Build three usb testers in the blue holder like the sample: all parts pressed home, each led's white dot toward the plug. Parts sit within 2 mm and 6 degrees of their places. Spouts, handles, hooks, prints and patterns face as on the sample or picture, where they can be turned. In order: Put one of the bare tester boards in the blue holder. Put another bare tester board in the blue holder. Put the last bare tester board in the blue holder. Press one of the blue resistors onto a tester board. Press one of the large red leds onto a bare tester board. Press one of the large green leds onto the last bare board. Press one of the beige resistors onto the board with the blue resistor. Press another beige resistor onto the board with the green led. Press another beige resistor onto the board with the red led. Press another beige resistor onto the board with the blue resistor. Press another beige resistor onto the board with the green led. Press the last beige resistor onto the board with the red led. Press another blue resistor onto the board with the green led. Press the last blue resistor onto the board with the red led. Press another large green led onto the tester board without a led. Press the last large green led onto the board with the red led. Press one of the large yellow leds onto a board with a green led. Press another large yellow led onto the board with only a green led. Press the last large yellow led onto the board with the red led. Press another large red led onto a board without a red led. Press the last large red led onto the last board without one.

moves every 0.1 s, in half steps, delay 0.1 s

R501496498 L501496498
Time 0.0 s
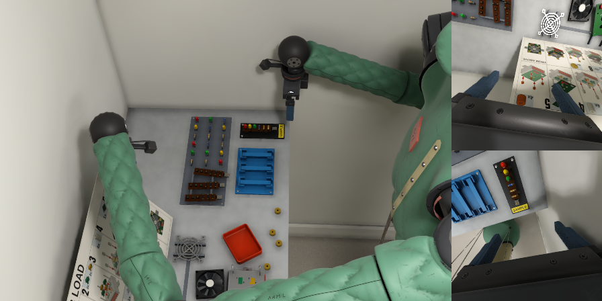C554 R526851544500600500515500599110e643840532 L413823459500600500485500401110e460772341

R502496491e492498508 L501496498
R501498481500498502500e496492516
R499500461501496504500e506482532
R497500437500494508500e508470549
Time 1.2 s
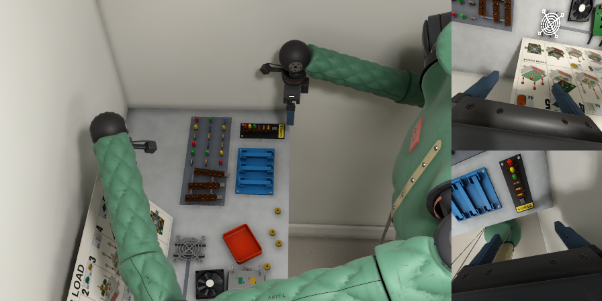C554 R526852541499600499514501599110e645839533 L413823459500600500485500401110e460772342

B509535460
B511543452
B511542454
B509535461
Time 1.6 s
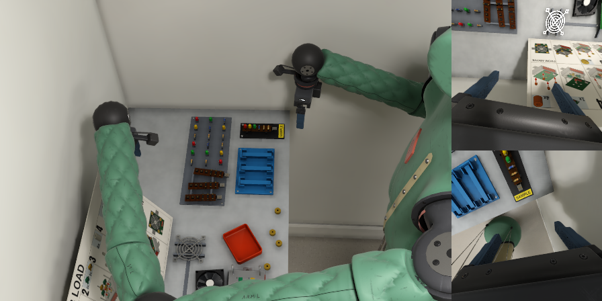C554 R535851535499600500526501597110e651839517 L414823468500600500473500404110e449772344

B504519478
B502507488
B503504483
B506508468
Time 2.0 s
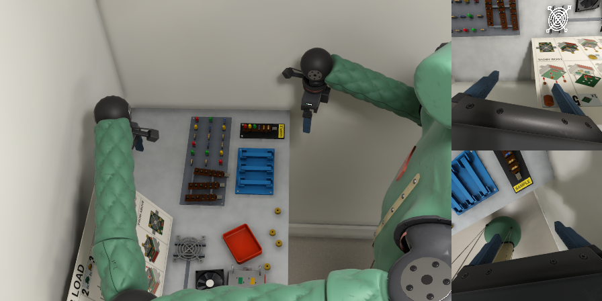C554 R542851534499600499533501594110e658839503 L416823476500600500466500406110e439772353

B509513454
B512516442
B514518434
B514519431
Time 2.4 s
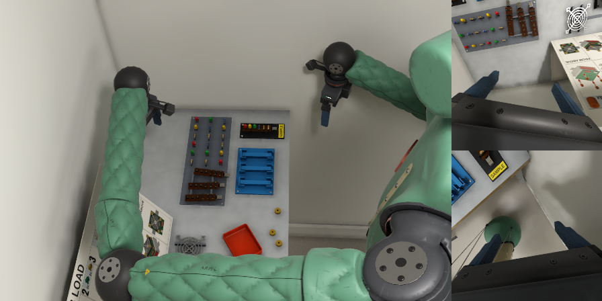C554 R557851537499600500546501589110e666839493 L424823498500600500453500412110e431772367

B514519431
B513517436
B511515444
B509512457
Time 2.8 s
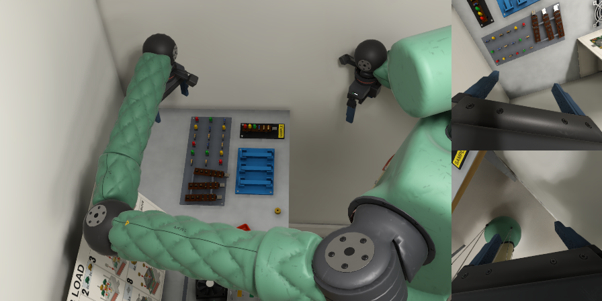C554 R581852538499600500564501577110e679839468 L443823528500600500435500424110e421772403

B506508472
B502503487
hold
hold
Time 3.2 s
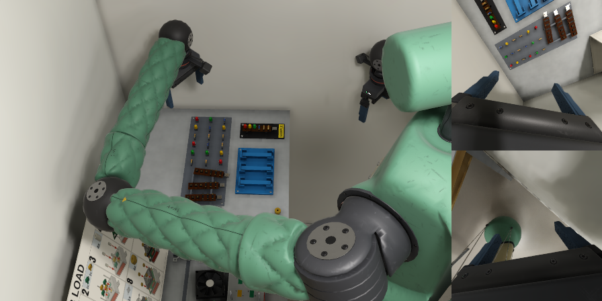C554 R587851537499600500568501574110e681839463 L448823534500600500431500427110e420772411

hold
hold
hold
hold
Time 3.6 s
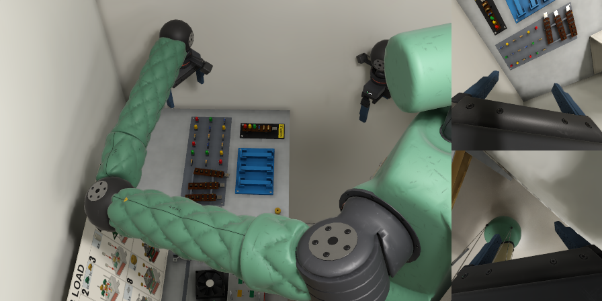C554 R587851537499600500568501574110e681839463 L448823535500600500431500427110e420772411

hold
hold
hold
L501504489500496500460
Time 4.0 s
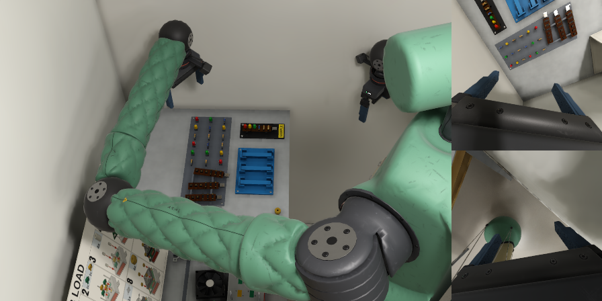C554 R587851537499600500568501574110e681839463 L448823534500600500431500427110e420772411

L503514481500492500460
L506532466500486500460
L510546450502478500460
L513562437502472500460
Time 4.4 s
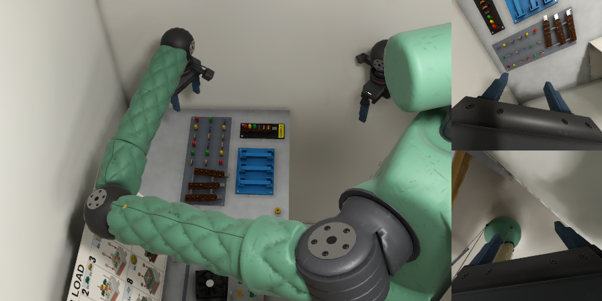C554 R587851537499600500568501574110e681839463 L449828530500600500437500422063e419775408

L514568431500468500475
L515570430500468500500e502546450
L515572430500468500500e503544448
L515572430500468500500e505546445
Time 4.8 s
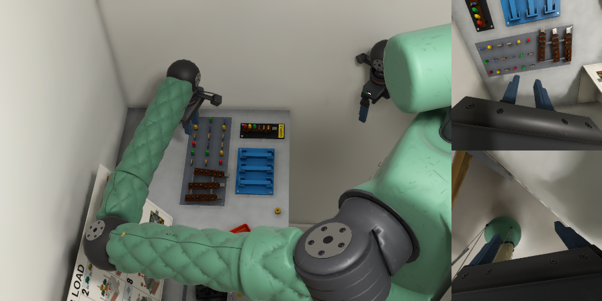C554 R587851537499600500568501574110e681839463 L452846514500600500460500408030e418788391

L513570429500468500500
L515572428500466500500
L515570428500466500500
L513564437500470500500
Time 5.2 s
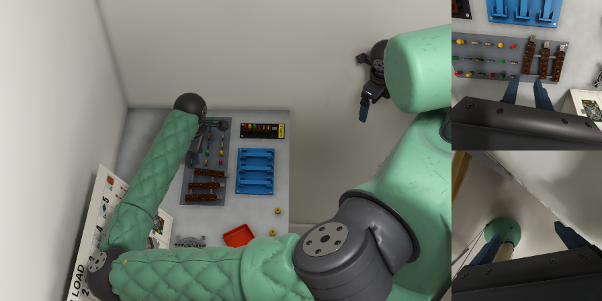C554 R587851537499600500568501574110e681839463 L455860501500600500481500402030e419796381

L510552448500476500500
L509538461500482500500e508518473
L506522474500490500500
L503508489500496500500
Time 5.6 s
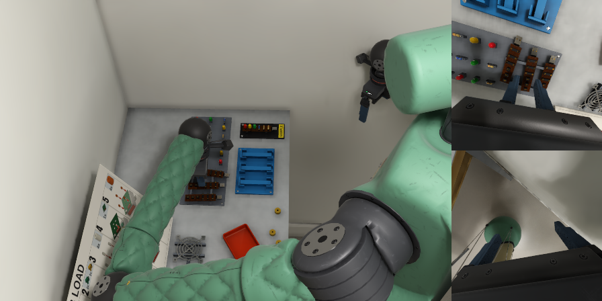C554 R587851537499600500568501574110e681839463 L457870491500600500498500400030e422803371

hold
L500496498
hold
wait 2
L501496496
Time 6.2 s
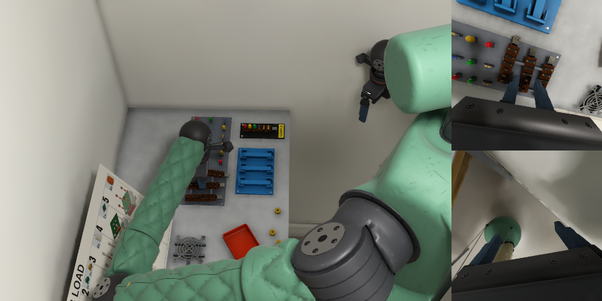C554 R587851537499600500568501574110e681839463 L457871490500600500499500400030e422803369

L500496494
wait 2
L500496498
hold
L500502498
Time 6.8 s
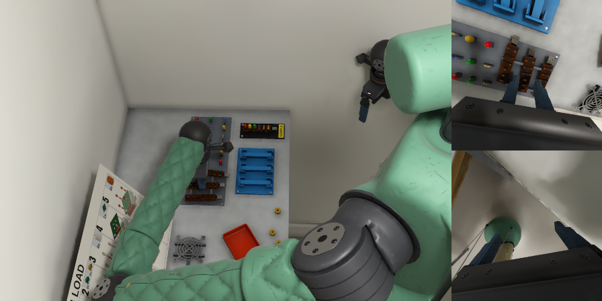C554 R587851537499600500568501574110e681839463 L457871490500600500498500400030e422803369

L500510500
L502516501
L502520500
L500518498
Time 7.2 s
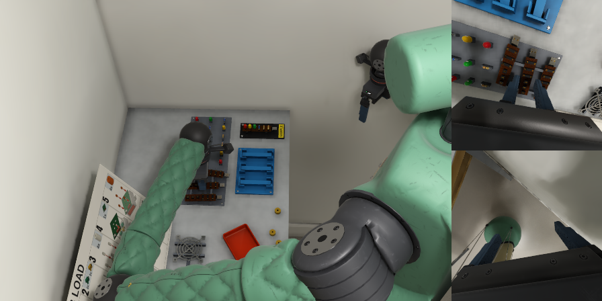C554 R587851537499600500568501574110e681839463 L457873490500600500498500400030e422804370

L500516498
L500510498
L501506498
hold
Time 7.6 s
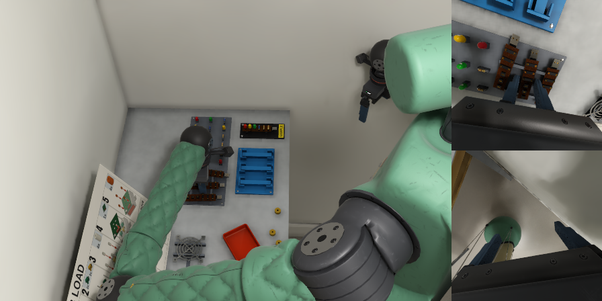C554 R587851537499600500568501574110e681839463 L457877490500600500499500400030e424806370

hold
L500498498500500500492
hold
hold
L501496496500500500492
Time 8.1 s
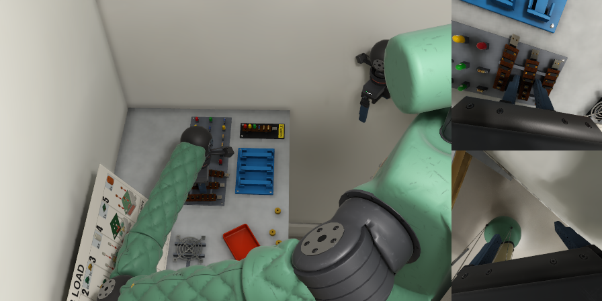C554 R587851537499600500568501574110e681839463 L457878490500600500499500400023e424806370

hold
hold
L500496498502500500492
L500484498
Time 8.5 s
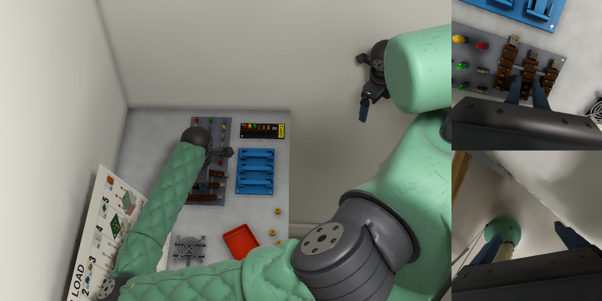C554 R587851537499600500568501574110e681839463 L457877490500600500499500400022e424806370

L501472498500500500500
L511466501
L522468505
L543474514500502500500e506498532
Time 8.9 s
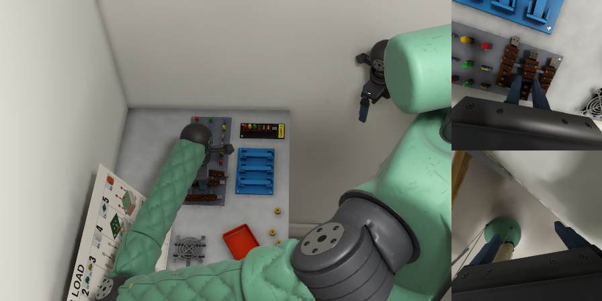C554 R587851537499600500568501574110e681839463 L459872491500600500498500400022e423805371

L561484520500504500500e513504542
L579492526500504500500e523514552
L590496529500504500500
L590498529500504500500
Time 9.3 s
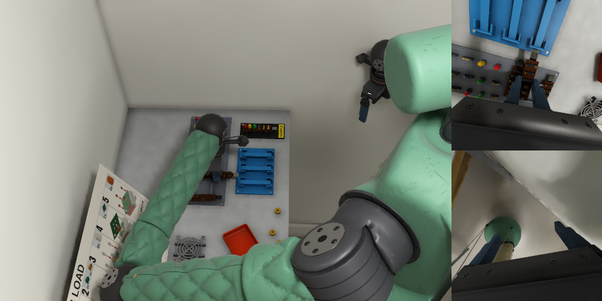C554 R587851537499600500568501574110e681839463 L470870495500600500496500400022e426806377

L589502527
L582508525502502500500e538520552
L569512522502504500500
L549512515
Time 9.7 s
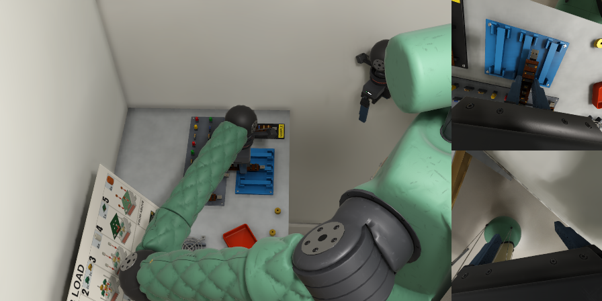C554 R587851537499600500568501574110e680839463 L490871501500600500494500400022e434811388

L529510507500502500500
L515504502
hold
hold
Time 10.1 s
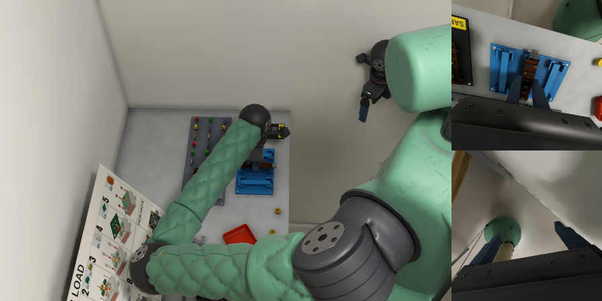C554 R587851537499600500568501574110e680839463 L497873504500600500492500400022e438813393

hold
L499502496
L499508496
L501510496
L501508498
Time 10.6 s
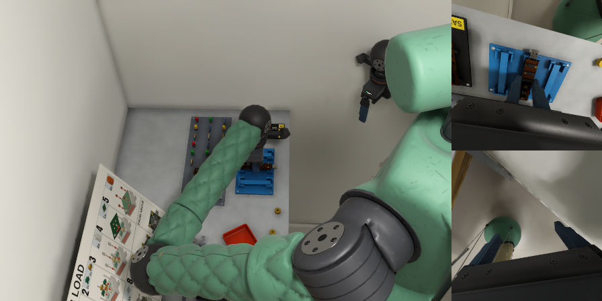C554 R587851537499600500568501574110e680839463 L497875504500600500492500400022e438814392

L500508498
L500508498
hold
hold
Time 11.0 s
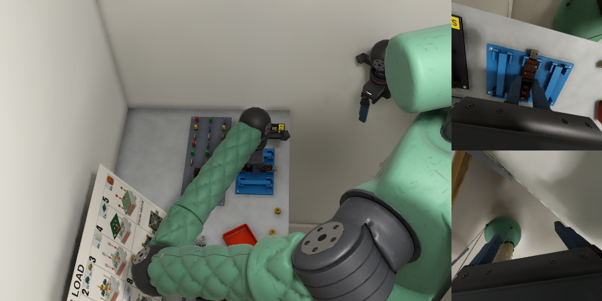C554 R587851537499600500568501574110e680839463 L497877504500600500492500400022e439814392

L500498498500500500510
L500496498500500500508
hold
hold
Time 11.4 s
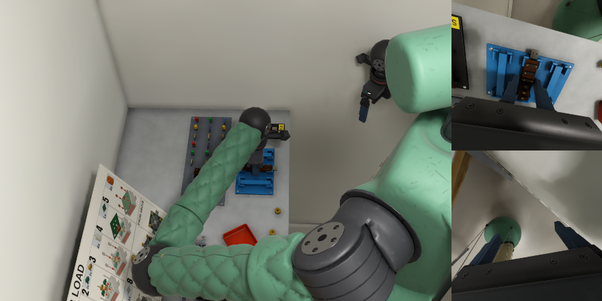C554 R587851537499600500568501574110e680839464 L497877504500600500492500400032e439815392

L501488496
L499478494
L490472492e488486501
L478472485500498500500e480482493
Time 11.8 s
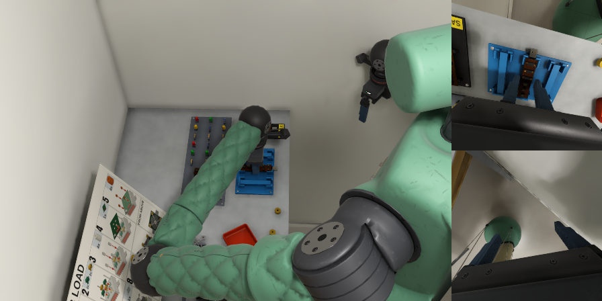C554 R587851537499600500568501574110e680839463 L497874504500600500492500400030e438814392

L456478472
L436484458500498500500
L417492449500496500500
L409496442500496500500e458478432
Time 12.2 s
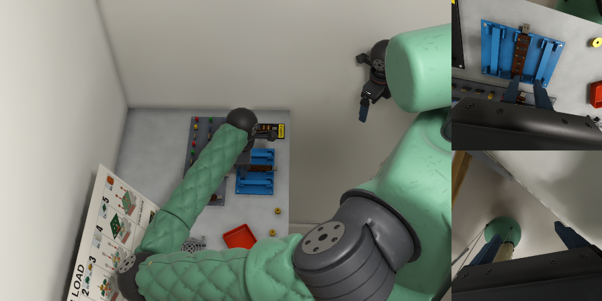C554 R587851537499600500568501574110e680839463 L486870497500600500494500400030e432810385

L405498441500496500500e458472432
L408500445e465474433
L413502448500498500500e472478439
L424506453500496500500e479482448
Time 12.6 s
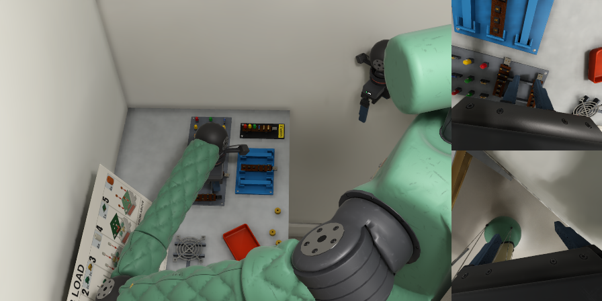C554 R587851537499600500568501574110e680839463 L465871486500600500496500400030e423805369

L449506468
L468506479
L487502491
hold
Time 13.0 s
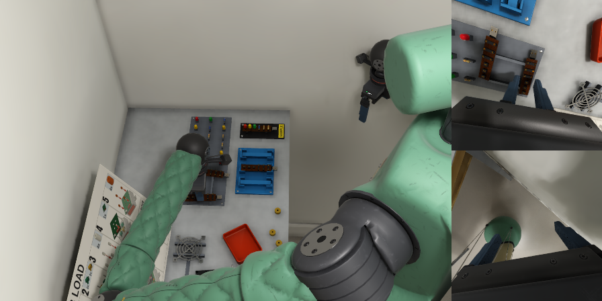C554 R587851537499600500568501574110e681839463 L455872480500600500498500400030e420802360

hold
hold
L499506496
L499516496
L501520496
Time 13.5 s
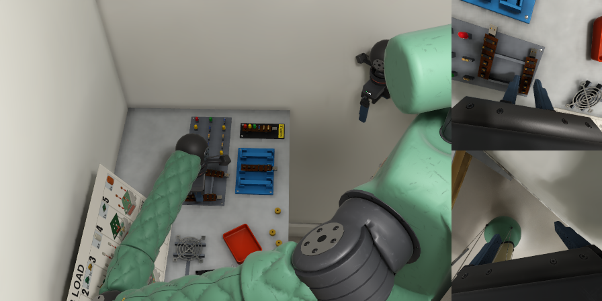C554 R587851537499600500568501574110e681839463 L455873480500600500498500400030e420803359

L501518498
L501512498
L500506498
hold
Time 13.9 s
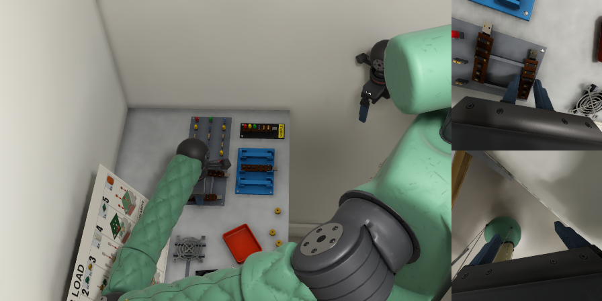C554 R587851537499600500568501574110e681839463 L455877480500600500498500400030e421804359

hold
L501496498500500500492
hold
hold
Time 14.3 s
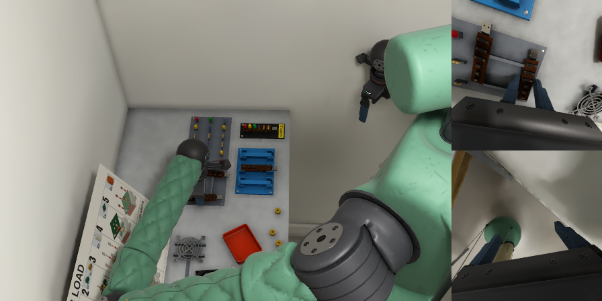C554 R587851537499600500568501574110e681839463 L455877480500600500498500400022e421804360

L500498498500500500492
hold
hold
L501496498
L501484496
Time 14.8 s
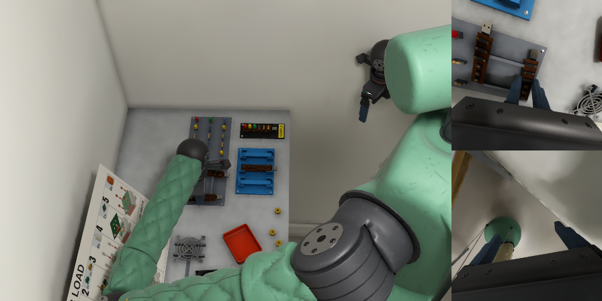C554 R587851537499600500568501574110e681839463 L455877480500600500498500400022e421804360

L501472498
L508466500
L521468503
L544474510500502500500e503500528
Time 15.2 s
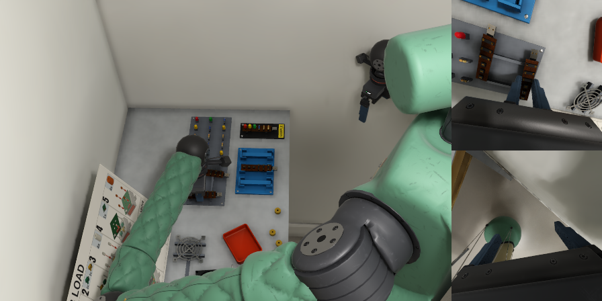C554 R587851537499600500568501574110e681839463 L456873480500600500498500400022e420803360

L564484517e512508538
L582492521500504500500e522520548
L593496524e528526553
L595500526500504500500e533528556
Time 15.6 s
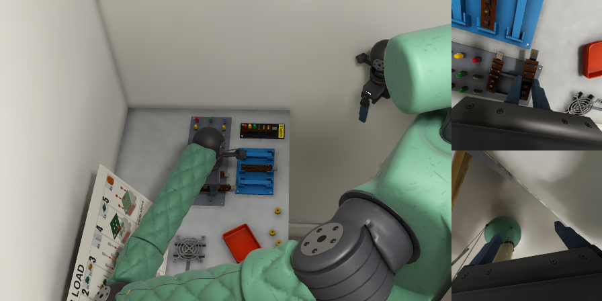C554 R587851537499600500568501574110e681839463 L471870484500600500496500400022e424807370

L592502522500504500500e534526555
L583508520502504500500e535526549
L570512517e534524543
L552512512500502500500
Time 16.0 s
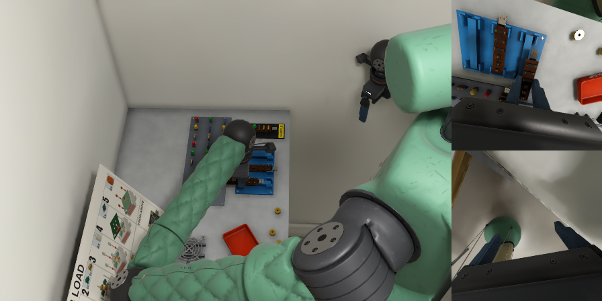C554 R587851537499600500568501574110e680839463 L490871490500600500493500400022e432812379

L531510507
L513504501
hold
hold
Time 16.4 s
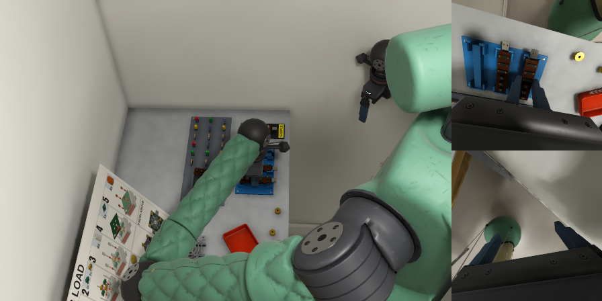C554 R587851537499600500568501574110e680839463 L496873491500600500493500400022e434814382

hold
L500504498
L500508498
L501510498
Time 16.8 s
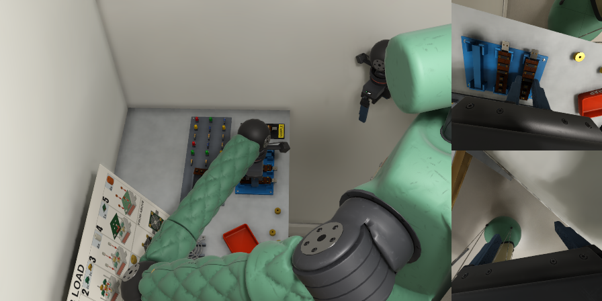C554 R587851537499600500568501574110e680839463 L496874491500600500493500400022e434814382

L501508498
L500508498
L500508498
hold
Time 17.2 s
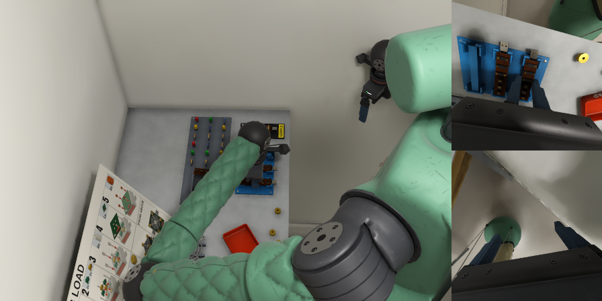C554 R587851537499600500568501574110e680839463 L496877491500600500493500400022e435815381

hold
hold
L499498496500502500510
L499498496500502500508
hold
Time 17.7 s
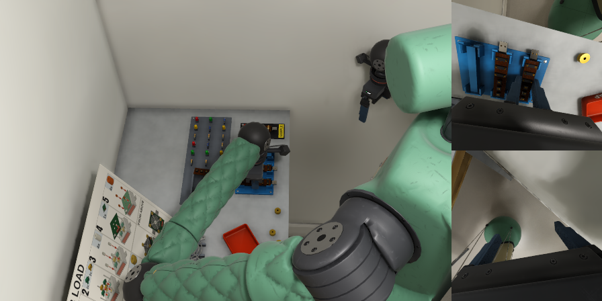C554 R587851537499600500568501574110e680839463 L496877491500600500492500400032e435815381

hold
hold
hold
L501490498
L501480498
